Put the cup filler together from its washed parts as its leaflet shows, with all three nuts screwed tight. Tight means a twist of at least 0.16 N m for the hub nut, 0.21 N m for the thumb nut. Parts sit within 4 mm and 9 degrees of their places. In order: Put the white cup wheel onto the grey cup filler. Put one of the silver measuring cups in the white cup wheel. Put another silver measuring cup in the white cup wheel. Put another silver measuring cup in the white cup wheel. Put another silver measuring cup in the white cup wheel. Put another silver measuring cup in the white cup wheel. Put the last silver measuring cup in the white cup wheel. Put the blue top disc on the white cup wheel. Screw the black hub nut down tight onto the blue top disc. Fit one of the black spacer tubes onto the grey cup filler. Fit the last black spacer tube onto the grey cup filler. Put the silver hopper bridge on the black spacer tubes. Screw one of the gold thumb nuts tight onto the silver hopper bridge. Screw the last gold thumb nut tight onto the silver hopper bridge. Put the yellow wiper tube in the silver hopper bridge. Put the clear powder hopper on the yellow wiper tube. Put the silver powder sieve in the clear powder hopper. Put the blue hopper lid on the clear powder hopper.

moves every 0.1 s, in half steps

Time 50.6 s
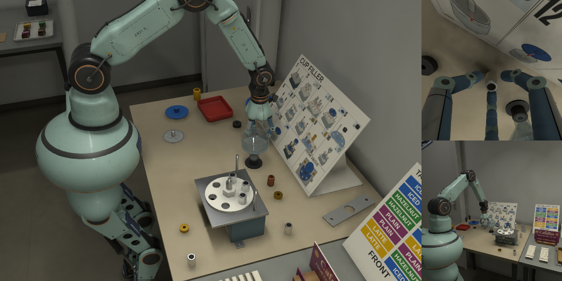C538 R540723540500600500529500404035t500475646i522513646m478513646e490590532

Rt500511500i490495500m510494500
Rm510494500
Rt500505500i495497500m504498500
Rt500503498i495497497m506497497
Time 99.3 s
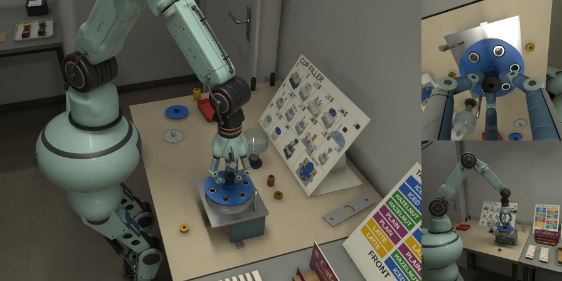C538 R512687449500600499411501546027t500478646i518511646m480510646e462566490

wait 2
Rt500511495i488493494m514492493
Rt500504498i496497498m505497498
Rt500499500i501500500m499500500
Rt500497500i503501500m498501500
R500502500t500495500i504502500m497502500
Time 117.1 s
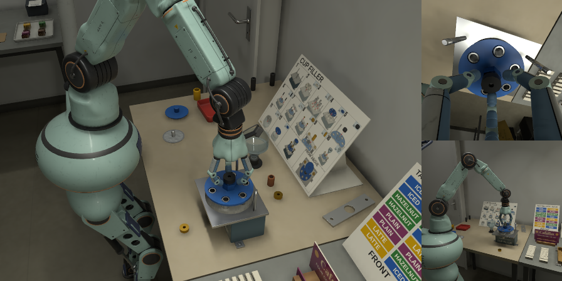C538 R513688449501600500516500401043t500471646i525515646m475515646e462566490

R500500500500388500500
R500500500500390500500
R500500500500392500500
R500500500498390501500
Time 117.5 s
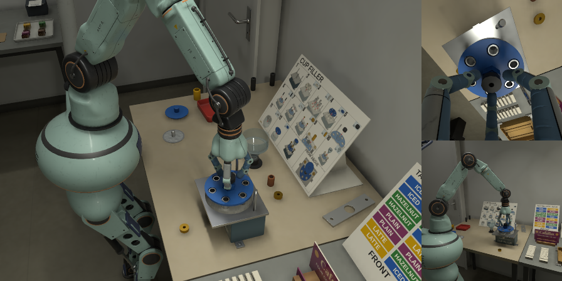C538 R512688449501600500584500446043t500471646i525515646m475515646e462566489

R500500500498388501500
R500500500500388500500
R500500500500390500500
R500500500500392500500
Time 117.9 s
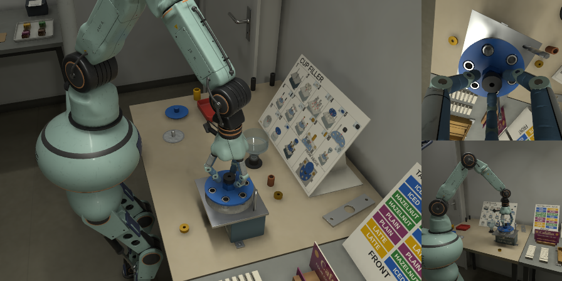C538 R512688449500600500596500526043t500471646i525515646m475515646e462566489

R500500500500388500500
R500500500499390498500
R500500500499390498500
R500500500498388501500
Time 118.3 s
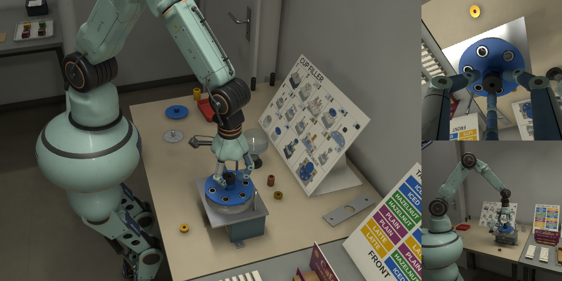C538 R512688449501600500545499589043t500471646i525515646m475515646e462566489

R500500500498388501500
R501500502500390500500t500505500i496497500m504497500
R500500500500390500500t500503500i499499500m501499500
R500500500499396498500t500506499i493496498m507496498
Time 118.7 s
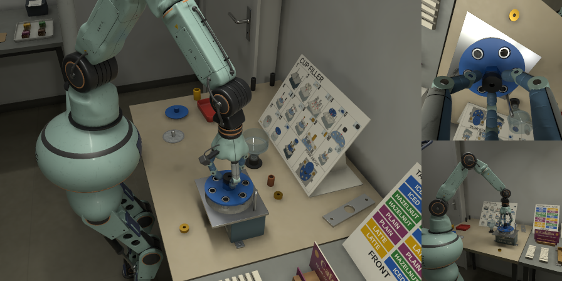C538 R513688449500600500464500593037t500474646i523513646m477513646e462566489

R500500500499436498500t500504500i496498500m504498500
R500500500500478500500
Rt500503501i502501501m498501501
R500500500t500503499i496498499m504498499
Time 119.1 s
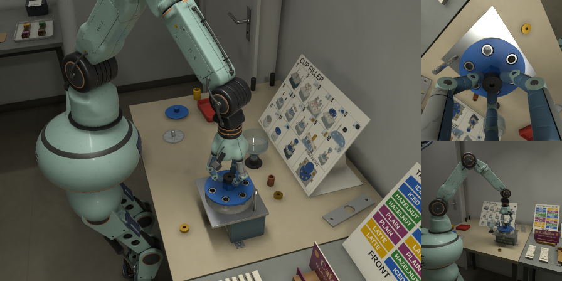C538 R513688449500600500439500579031t500477647i521512646m479512646e462566490

R500500500500508500500t500508497i489493495m511493495
R500500500500546500500t500513494i482489491m518490491
R500500500500588500500t500509496i488493494m511493494
R500500500500608500500i488494494m511493494
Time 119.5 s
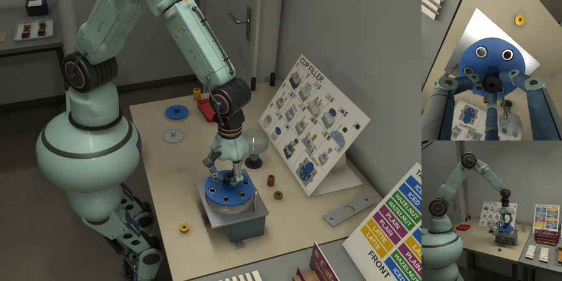C538 R513688449500600500469500595028t500479646i520511646m481511646e462566490

R500498500500610500500t500511495i486493493m513492493
R500498500502610499500t500512494i484492492m515490492
R500498500502612499500t500513494i483491491
R500498500501612502500
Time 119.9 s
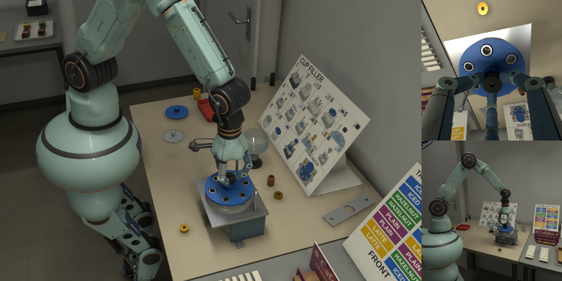C538 R512688449501600500549500587028t500479646i520511646m481511646e462566490

R500498500501612502500
R500498500500610500500
R500498500500610500500
R500498500502612499500
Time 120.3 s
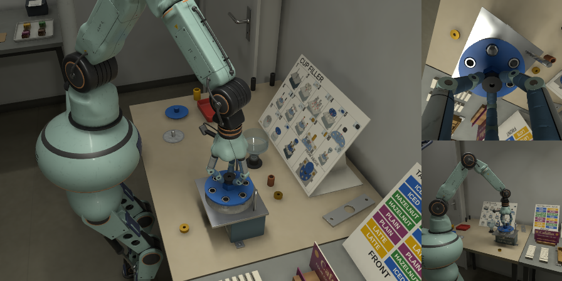C538 R512688449500600500598500521028t500479646i519511646m481511646e462566490

R502498499502610499500
R502498499500610500500
R502498499500612500500
R500498500500610500500
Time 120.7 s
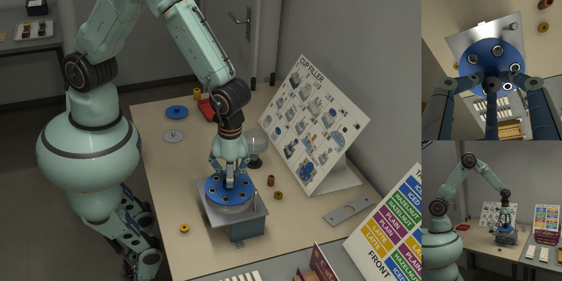C538 R512688449500600500581500441028t500478646i519510646m481511645e462566490

R500498500500610500500
R502498499502612499500
R502498499502610499500
R502498499500610500500
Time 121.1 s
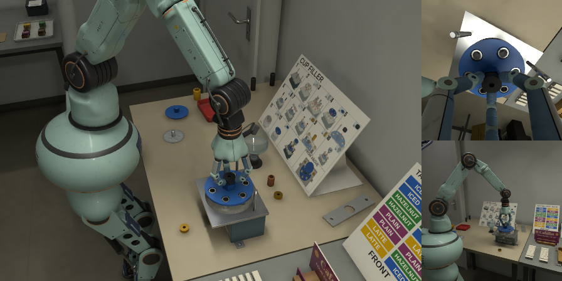C538 R512688449500600500511500401028t500478646i519510646m481510645e462566489

R502498499500612500500
R500498500500610500500
R500498500500610500500
R502498499500612500500
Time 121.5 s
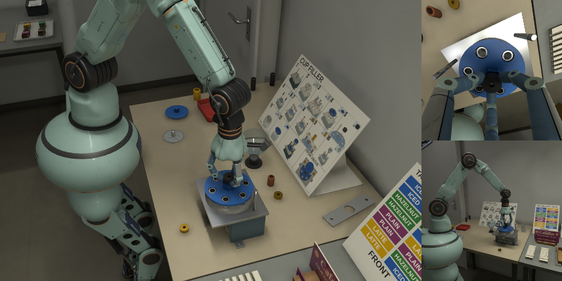C538 R512688449500600500434500425028t500478646i519511645m481510646e462566490

R502498499500612500500m515490492
R500498500500610500500
R500498500500610500500t500510496i488493494m512492494
R500496500500610500500t500503498i496498498m504497498
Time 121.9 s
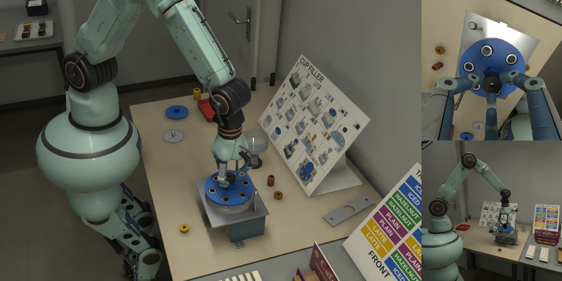C538 R512688449500600500400500499028t500478646i519511646m481510646e462566490

R500496500500602500500t500499500i501500500m499501500
R500498500500566500500t500497500i502502500m497502500
R500498500500524500500t500496500i503502500m496502500
hold
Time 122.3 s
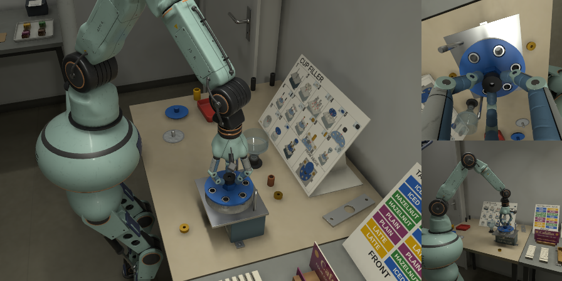C538 R513688449501600500412501547034t500475646i522512646m478513646e462566490

Rt500497500i502501500
Rt500498500i502501500
Rt500498500m499501500
R500502500500492500500i502501501
R500502500500454500500t500499501m499501501
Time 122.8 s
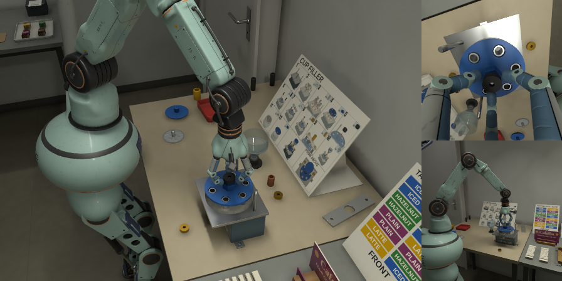C538 R513688449501600500411500545040t500472646i524514646m476514646e462566490

R500500500500412500500
R500500500500394500500
R500500500500388500500
R500500500500388500500
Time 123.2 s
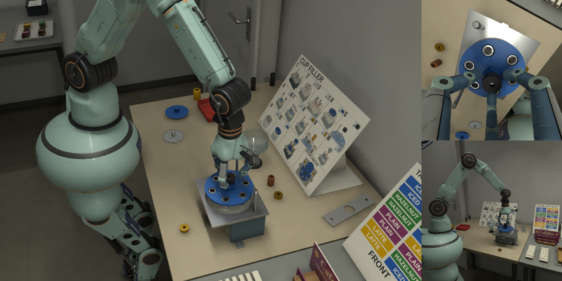C538 R513688449500600500401500484042t500471647i525514647m475515647e462566490

R500500500499390498500
R500500500499388498500
R500500500500388500500
R500500500500388500500
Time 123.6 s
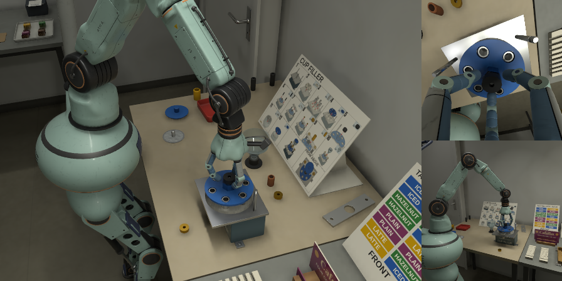C538 R513688449500600500456500410042t500471647i525514647m475515647e462566490

R500500500500390500500
R500500500500390500500
R500500500500390500500
R500500500499390498500
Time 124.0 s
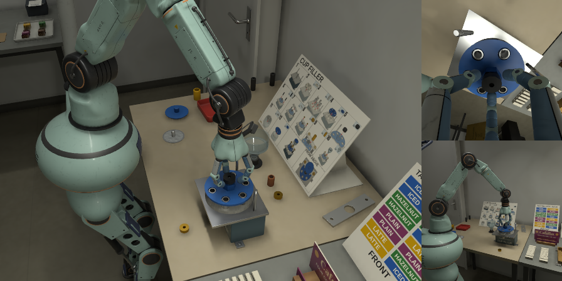C538 R513688449500600500537500407042t500471647i525514647m475515647e462566489

R500500500499390498500
R500500500498390501500
R500500500498388501500
R500500500500388500500
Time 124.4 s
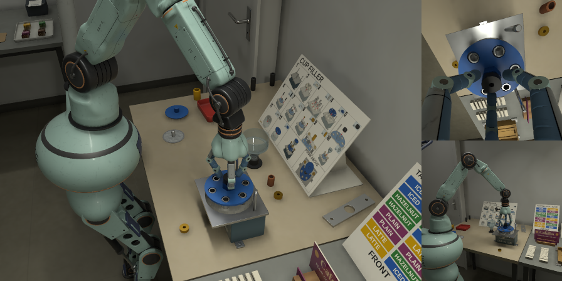C538 R513688449500600500594500465042t500471647i525514647m475515647e462566490

R500500500500390500500t500506500i495498500m505497500
R500500500500390500500
R500500500500398500500t500506500i495497500m505497500
R500500500500436500500t500504500i495497500m505497500
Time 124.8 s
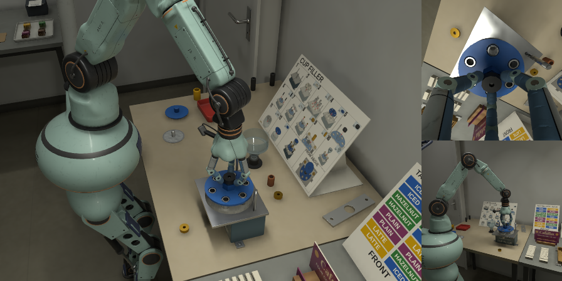C538 R512688449500600500590499544033t500476647i521513647m479512647e462566489

Rt500508497i492495496m509495496
R502500499500496500500t500516492i482489489m520489489
Rt500519490i478487486m523487485
Rt500516492i481489489m520489488
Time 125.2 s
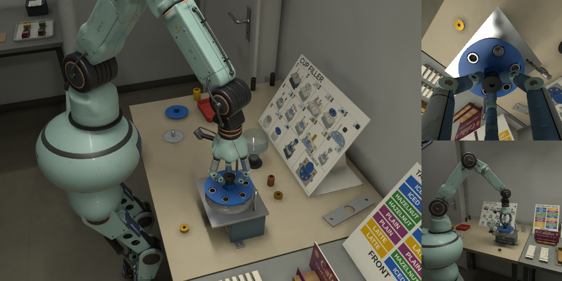C538 R512688449500600501585500553028t500478646i519511646m481511646e462566489

R500498500499508498500t500514493i482490490m518490490
R500498500500546500500t500513494i484491492m515491492
R500498500500588500500i483491491m516491491
R500498500500606500500t500515493i481490490m518489490
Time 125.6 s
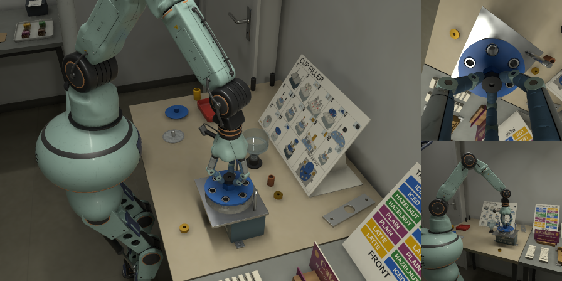C538 R512688449500600500597500523028t500478646i520511646m481511646e462566489

R500498500500610500500t500518491i478488487m521488487
R500498500500610500500t500520490i476487485m524486485
R500498500500608500500t500521489i475486484m525485484
R500498500502610499500
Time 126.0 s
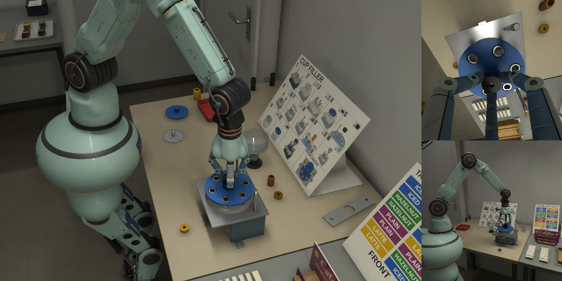C538 R512688449500600500582500443027t500478646i519511646m481510646e462566490

R502498499502604499500i475486484
R502496499500580500500t500521489m526485483
R500496500500554500500
R500498500500542500500
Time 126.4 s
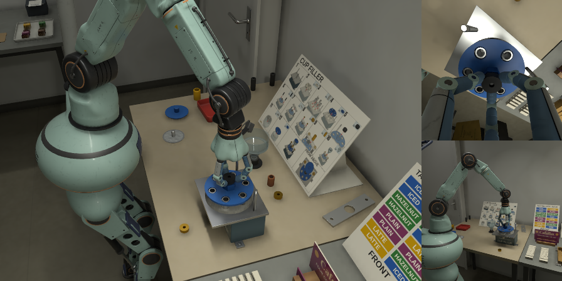C538 R512688449500600500535500406027t500478646i519511645m481511646e462566490

R502496499500540500500
R502496499500540500500t500522489i473486484
R502498499500536500500
R502496499500522500500
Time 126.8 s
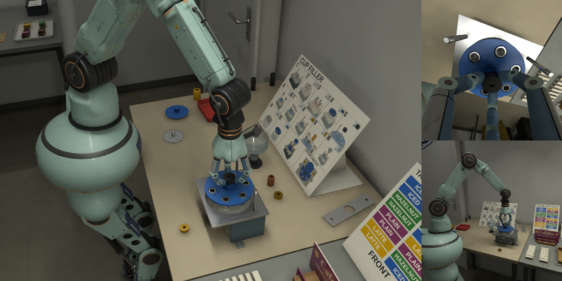C538 R512688449500600500507500400027t500478646i520509646m483512646e462566489

Ri472489483m524482483
R502498499499502498500
Ri472490484m523481484
hold
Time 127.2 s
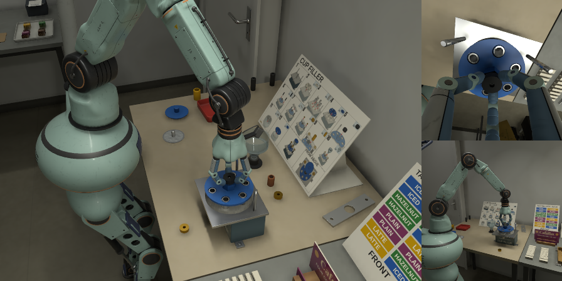C538 R512688449500600500503500400028t500479646i520509646m483513646e462566490

R502496499500502500500i471491484m523480483
R502496499500508500500
R502498499500514500500
hold
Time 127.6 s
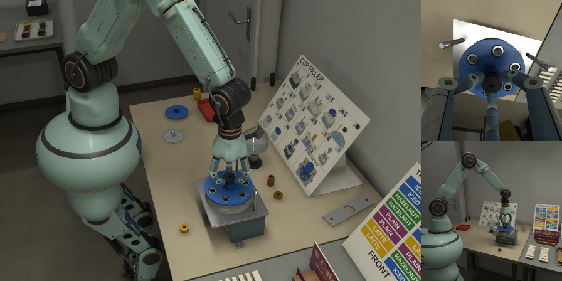C538 R512688449500600500498500400027t500479646i520509646m482512646e462566490

R502496499500504500500
Rt500521489i471492484m523480483
hold
hold
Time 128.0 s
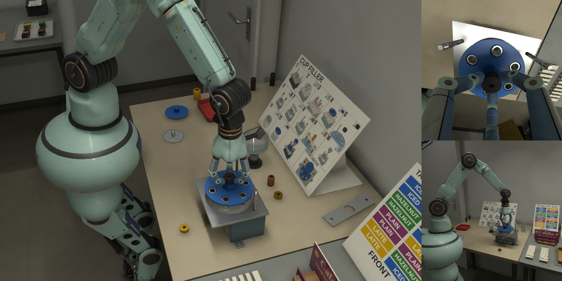C538 R512688449500600500496500400027t500478646i519510645m482512646e462566489

R500498500500508500500
R500498500500514500500
R500498500500510500500
Rm522479483
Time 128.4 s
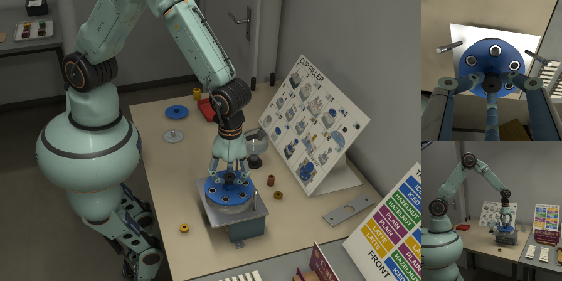C538 R512688449500600500490500400027t500479646i518511645m482512646e462566490

R500498500500502500500
hold
Rt500516492i480492489m519486488
Rt500506498i493497497m507495497
Rt500499500i501500500m500501500
Rt500497500i502502500m497502500
Rt500495500i503503500m496502500
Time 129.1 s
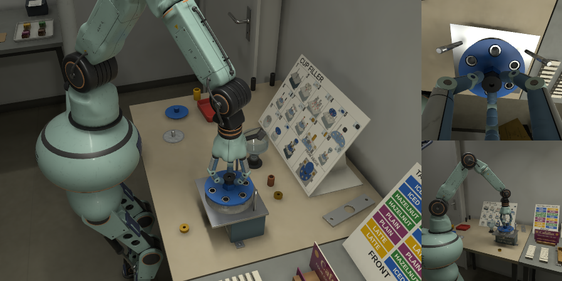C538 R512688449500600500490500401031t500476646i520512646m480512646e462566490

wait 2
R500500500i502501500m498501500
Rt500499500i502501500m498501500
hold
Rt500499500
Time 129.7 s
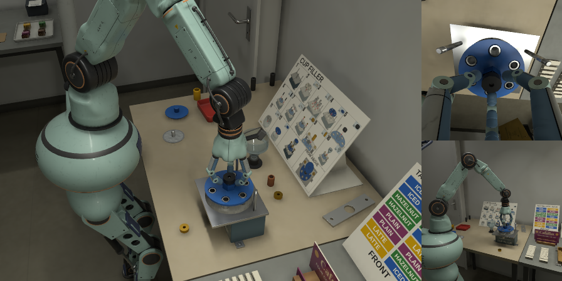C538 R513688449500600500489500401041t500472646i524515646m475515646e462566490

hold
hold
R501482504i501500500
R502464511500498500500
R509454530499490498500
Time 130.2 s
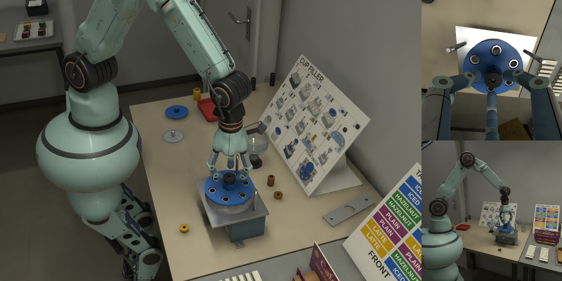C538 R513683451500600500491500400041t500472646i525515646m475515646e460565491

R516454555496480498500
R523462579496472498500
R525476597496468498500t500503500i497498500m503498500
R529484602496466498500t500506498i493495498m508495497
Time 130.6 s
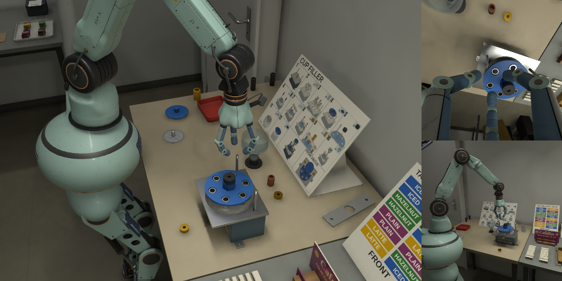C538 R517676466502600497509497400041t500472646i525515646m476514646e456559502

R529488602498466497500t500502500i498498500m502498500
R528488604498466497500t500508497i490494496m510494496
R528486604498466497500t500498501i502501501m498501501
R530486603499466496500t500506498i492496497m508495497
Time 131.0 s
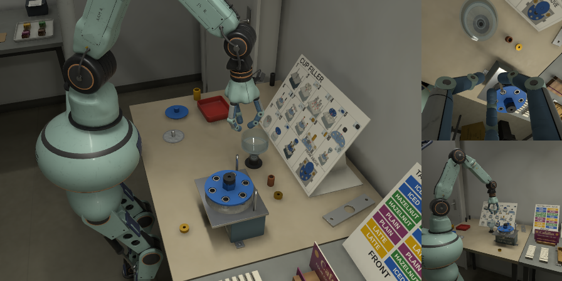C538 R524673492506600495537493407027t500477645i518510644m482510644e454557511

R530486603499466496500t500496502i505503503m495503503
R527486603499466496500
R527486603499466496500
R529486602499466496500
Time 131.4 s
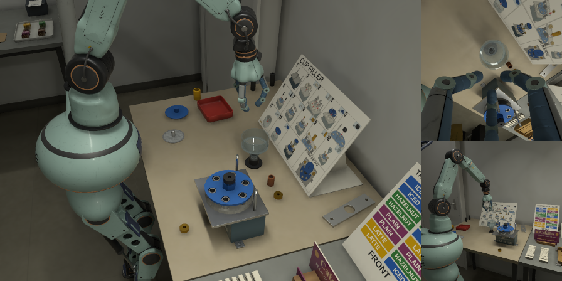C538 R530670514511599495560490420034t500475646i522512647m479512647e453556518

R530488603499466496500m499501500
R529488602501468494500
R530490603501466494500
R529496602501466494500
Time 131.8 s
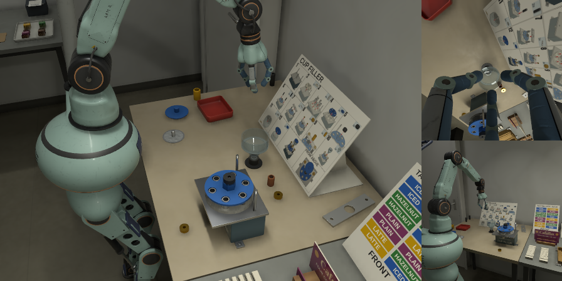C538 R537667537515599497577487438035t500475647i522513647m478513647e455558525

R529506602501466494500
R526518598501466494500
R528530597501466494500
R529536594503466493500
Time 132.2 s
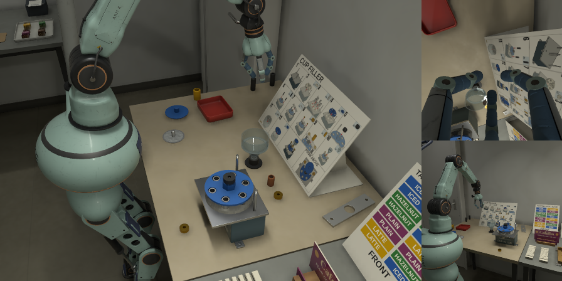C538 R542671556519598501589484457035t500475647i522513647m478513647e461562533

R527540596503466493500
R527540596503466493500
R527542596504466495500
R529542594504466495500
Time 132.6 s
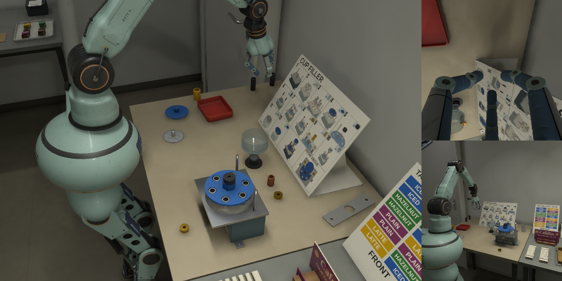C538 R549681580521597508597480484035t500475647i522513647m478513647e469570542

R529540594504466495500
R527540593504466495500
R527540593504466495500
R529542594505466494500
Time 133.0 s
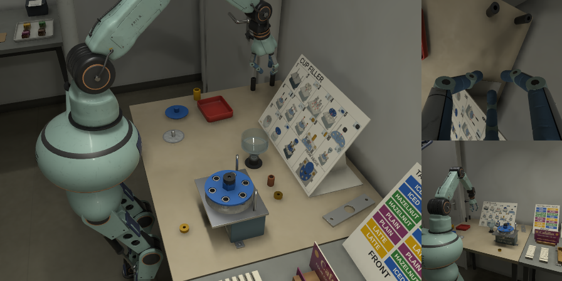C538 R554689601521596515597477509035t500475647i522513647m478513647e476582552

R529540594505468494500
R529540592505466494500
R527540593507466495500
R528540590505468497500
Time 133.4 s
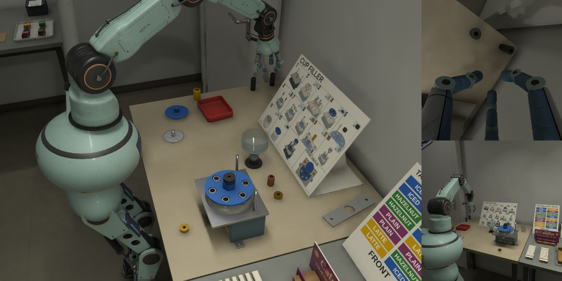C538 R560698622519595524591474532035t500475647i522513647m478513647e483597562

R527538586505470497500
R524534571505474497500
R519530560505478497500
R514528541505486497500
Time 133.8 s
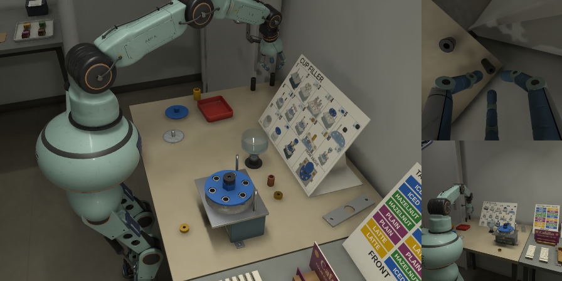C538 R564705637516594529583471547035t500475647i522513647m478513647e487618569

R510526525503494498500
R505516511502498499500
hold
hold
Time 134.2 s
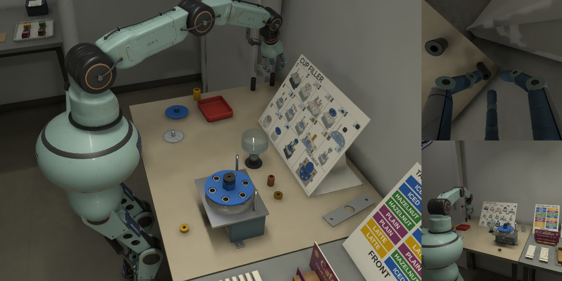C538 R565708640516594530582470549035t500475647i522513647m478513647e488625571

hold
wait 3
R502498499
hold
hold
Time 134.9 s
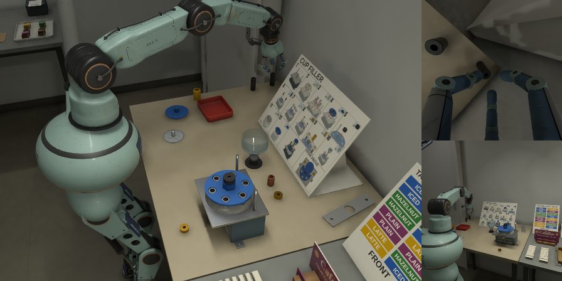C538 R565708639516594530582470548035t500475647i522513647m478513647e488624571

hold
R501514497
R501528497
R502536499
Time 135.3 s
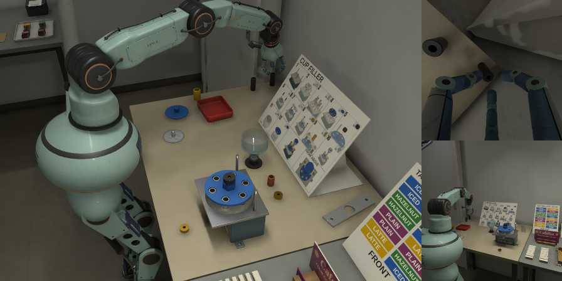C538 R565712639516594530582471549035t500475647i522513647m478513647e488626571

R502534499
R502530499
R500522500
R500512500
